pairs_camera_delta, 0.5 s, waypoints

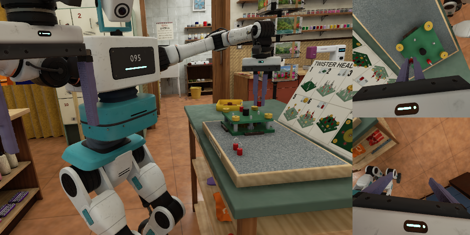R -201 21 382, 6 96 28, -57 26 -78, 128. L 316 -58 861, 5 96 28, -92 -6 38, 14. Base. Camera 333, -6 -96 -28

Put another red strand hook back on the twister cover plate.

R: position x=+0 y=+0 z=+0 | L: position x=+2 y=+12 z=+4 rotation rx=+0.0 ry=+0.1 rz=-0.3 grip=-14 | base forward=+0 left=+0 turn_left=+0.0
